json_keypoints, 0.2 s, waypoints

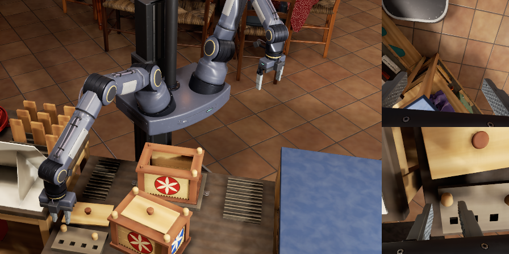R 307 -728 74, -1 0 -100, 75 66 0, 36. L 332 239 282, 0 0 -100, 0 100 0, 110. Base. Camera 1396 -1118 1350, -59 52 -62, 63 77 4
{"right": {"points": [308.1, -728.5, 193.9, 286.4, -746.7, 74.0, 328.5, -709.7, 73.8]}, "left": {"points": [332.6, 239.1, 402.0, 332.3, 303.8, 281.9, 332.3, 173.8, 282.2]}, "base": [0.0, 0.0, 0.000]}

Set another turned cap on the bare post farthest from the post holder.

{"right": {"points": [308.8, -728.8, 190.7, 287.2, -747.4, 70.8, 329.2, -710.4, 70.6]}, "left": {"points": [332.4, 239.3, 401.9, 332.3, 303.9, 281.7, 332.3, 173.9, 282.1]}}
